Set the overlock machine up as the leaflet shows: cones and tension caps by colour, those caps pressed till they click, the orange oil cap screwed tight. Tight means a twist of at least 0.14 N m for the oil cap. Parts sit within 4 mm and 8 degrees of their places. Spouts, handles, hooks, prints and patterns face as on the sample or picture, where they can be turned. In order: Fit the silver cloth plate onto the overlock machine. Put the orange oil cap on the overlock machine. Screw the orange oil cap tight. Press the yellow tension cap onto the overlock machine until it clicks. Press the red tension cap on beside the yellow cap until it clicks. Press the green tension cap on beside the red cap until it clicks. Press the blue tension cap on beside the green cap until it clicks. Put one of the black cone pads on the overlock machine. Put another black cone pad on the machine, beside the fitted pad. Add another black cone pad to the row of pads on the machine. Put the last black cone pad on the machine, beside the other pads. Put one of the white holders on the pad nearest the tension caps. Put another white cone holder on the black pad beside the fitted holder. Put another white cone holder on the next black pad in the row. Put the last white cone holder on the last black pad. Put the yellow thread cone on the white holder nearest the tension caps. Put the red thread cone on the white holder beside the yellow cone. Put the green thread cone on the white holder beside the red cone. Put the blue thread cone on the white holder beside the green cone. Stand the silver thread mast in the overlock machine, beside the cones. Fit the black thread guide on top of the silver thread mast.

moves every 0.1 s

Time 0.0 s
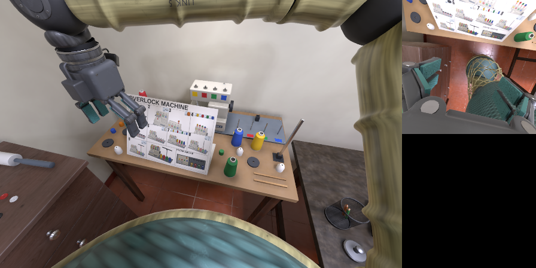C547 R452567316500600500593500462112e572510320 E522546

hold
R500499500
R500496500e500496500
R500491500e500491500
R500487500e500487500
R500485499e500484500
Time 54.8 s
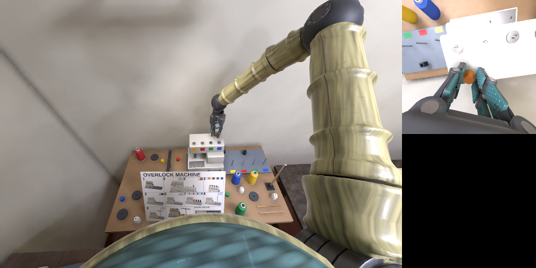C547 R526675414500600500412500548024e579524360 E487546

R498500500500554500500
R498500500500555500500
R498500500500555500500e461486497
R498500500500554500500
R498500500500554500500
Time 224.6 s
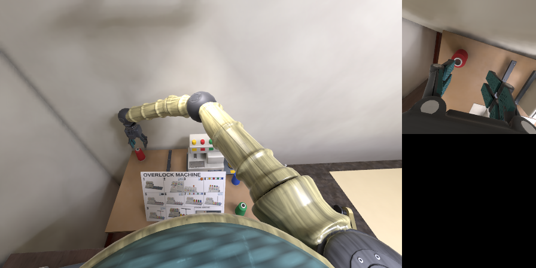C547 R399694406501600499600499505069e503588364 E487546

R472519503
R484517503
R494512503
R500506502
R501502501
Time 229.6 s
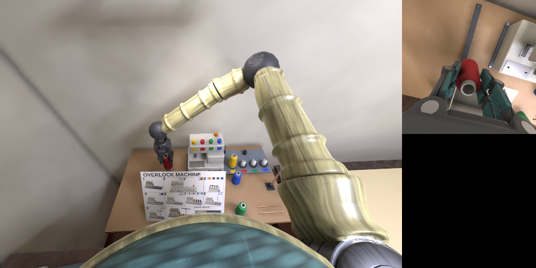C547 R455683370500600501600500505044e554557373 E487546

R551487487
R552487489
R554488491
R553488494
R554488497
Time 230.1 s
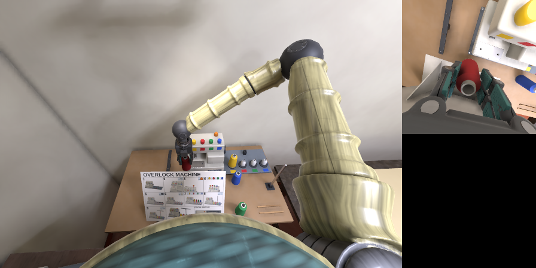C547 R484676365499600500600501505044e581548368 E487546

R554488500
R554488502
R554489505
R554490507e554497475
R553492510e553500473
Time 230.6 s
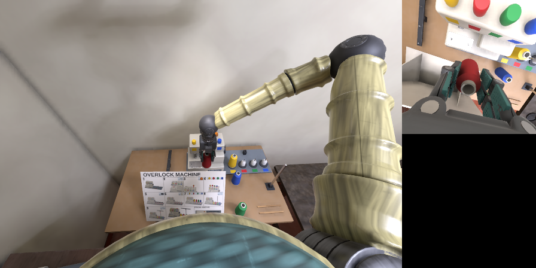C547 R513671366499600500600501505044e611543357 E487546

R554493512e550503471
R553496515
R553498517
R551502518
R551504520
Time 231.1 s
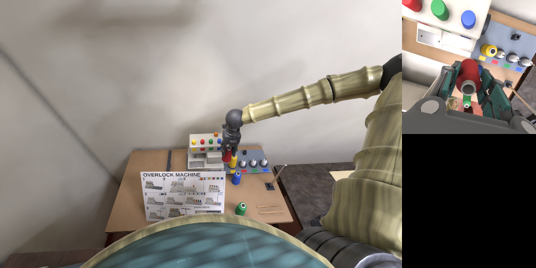C547 R542669375499600500600501505044e637546340 E487546

R549509522
R547515522
R543523522e519518486
R539529521
R533534518
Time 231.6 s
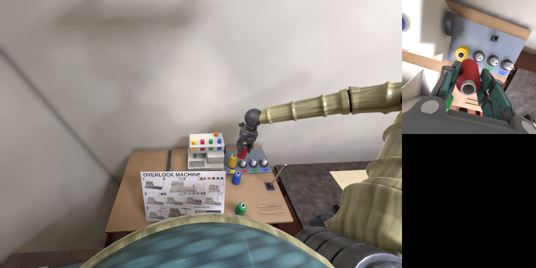C547 R567679386500600499600500505044e649554331 E487546

R526534515
R516529510
R507522505
R502512501
R500505500
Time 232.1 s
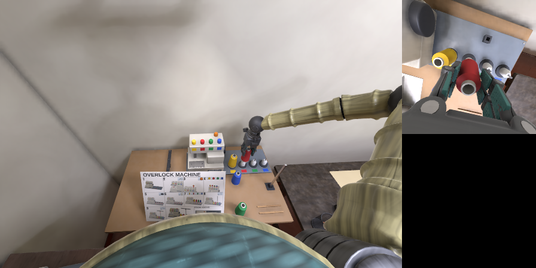C547 R575693391500600500600500505044e648560333 E487546

hold
hold
hold
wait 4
R498499499
hold
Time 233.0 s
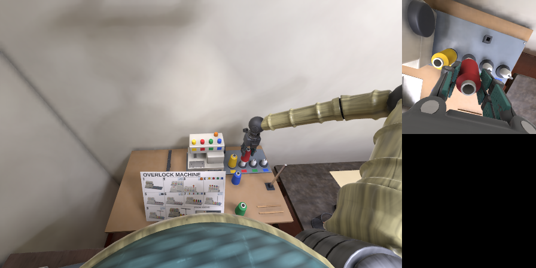C547 R575694391500600500600500505044e648560333 E487546

R499499499
hold
hold
R500507500
R500515501
R499516501
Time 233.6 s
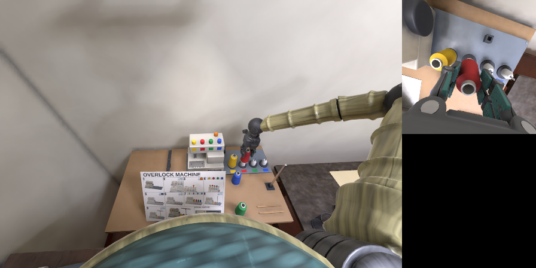C547 R575697391500600500600500505044e647561335 E487546

R499513501
R500509500
R500506500
R499506499
R499508499
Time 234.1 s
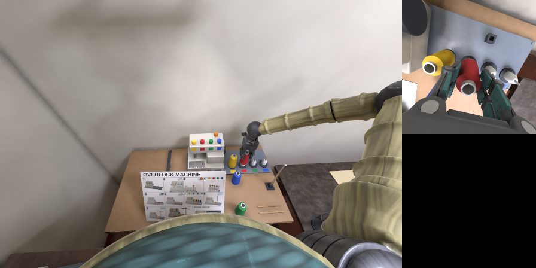C547 R575703391500600500600500505044e645563338 E487546

R499512500
R500516500
R500514500
R499509500500500500511
R499503499
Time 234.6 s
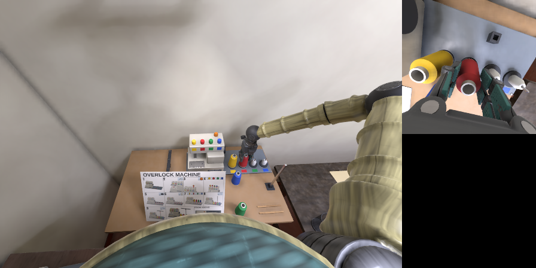C547 R575710391500600500600500505044e642566341 E487546

hold
hold
hold
hold
R499489500
R499478500e511493489
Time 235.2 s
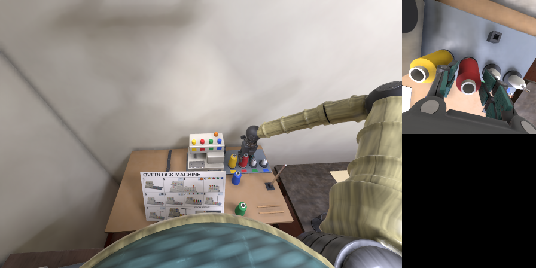C547 R575709391500600500600500505055e643566340 E487546

R499470498e513490486
R499467494499500500504
R495472481498500500500
R491481467497500499506
R489487456496500499500
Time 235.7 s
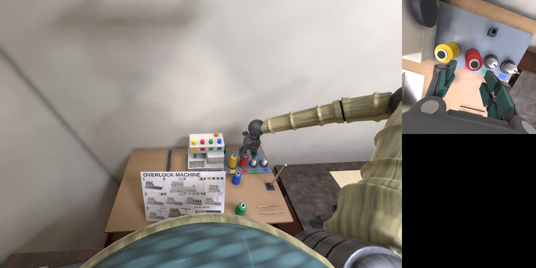C547 R573694383500600498600500505063e650560332 E487546

R487491451495500500504
R487496449495500500500
R487500448496500499500e508504492
R486502449496500500500
R487503449495500500500
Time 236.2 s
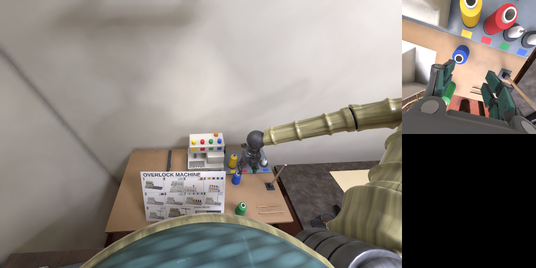C547 R566692356501600491600500505067e654561327 E487546

R487503449495500500500
R486504449495500500503
R487506450495500500500e497508505
R488506452496500500500e496509506
R489505456496500500500e495509507
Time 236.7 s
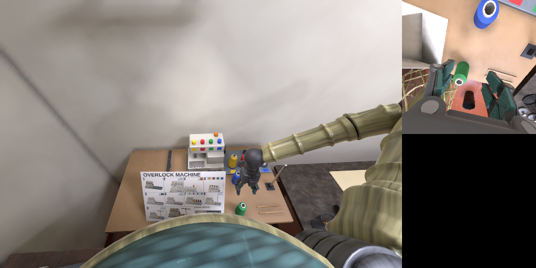C547 R559695328501599483600500505070e653564329 E487546

R490503462497500500500e495508507
R493506474498500500500e495508507
R496509486
R498508495499500500500
R499504499
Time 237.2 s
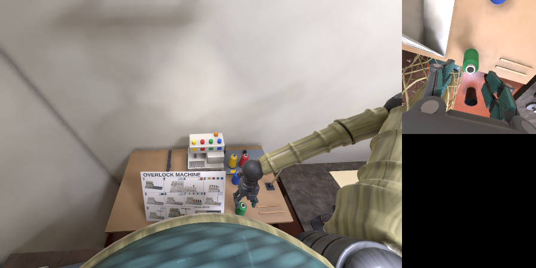C547 R556698316501598480600500506070e650568333 E487546

hold
R500500500
hold
hold
hold
hold
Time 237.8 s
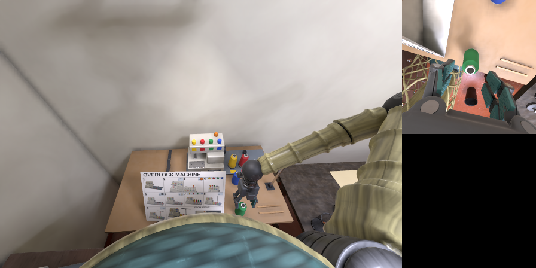C547 R556698316501598479600500505070e650568333 E487546

R500507500
R501516500
R501522501
R500525500e493514510
R500524500e492516509
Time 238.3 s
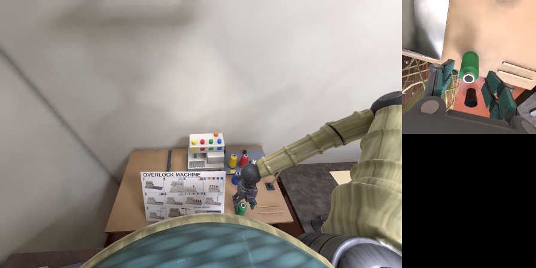C547 R557707316501598479600500505070e647573337 E487546

R500520500
R499512500
R499506500
hold
hold
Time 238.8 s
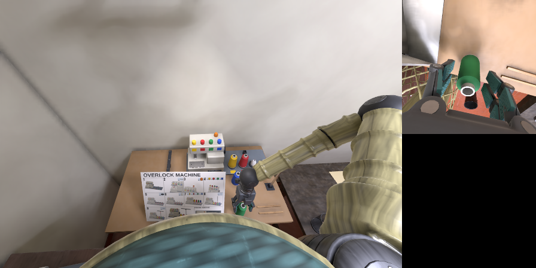C547 R557715316501598479600500505070e644577340 E487546

R500499499500500500463
hold
hold
hold
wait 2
R500499500
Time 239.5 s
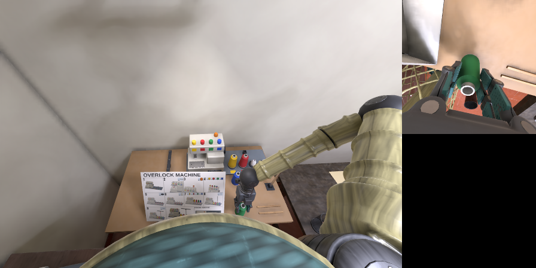C547 R557714316501598479600500505042e644577340 E487546

R500491500
R500482502
R504477511e513485486
R509473521
R514470528
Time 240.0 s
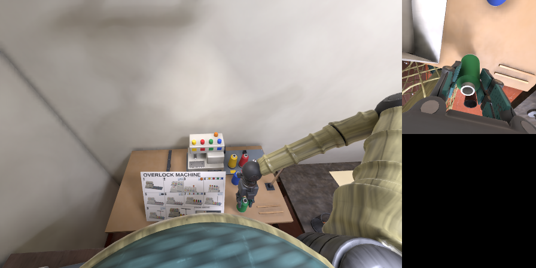C547 R559704321501598479600500505042e650570333 E487546

R516468533
R517467535
R517468537e517488475
R518471539
R519473540
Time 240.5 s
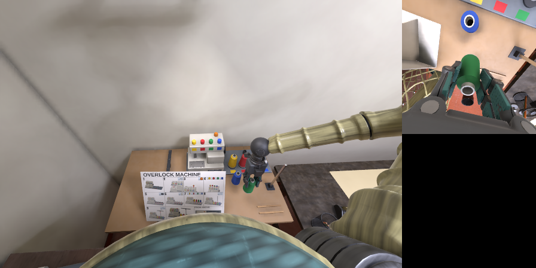C547 R568687341501598479600500505042e660561319 E487546

R520476542
R520480543
R520484544
R520488544
R521494546
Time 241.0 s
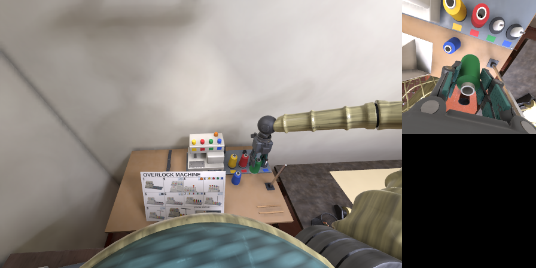C547 R580677365501598479600500505042e661557316 E487546

R522500546
R521509544
R519516541
R516524534
R513527527
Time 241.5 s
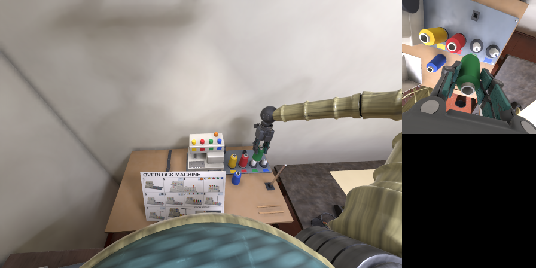C547 R591684388501598478600500505042e654557326 E487546

R507524516
R503519507
R500511502
R499505499
hold
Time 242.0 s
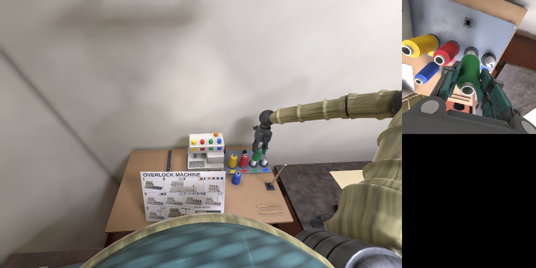C547 R593693393502598479600500506042e650561331 E487546

hold
hold
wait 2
R499507500
R499514501
R500516501
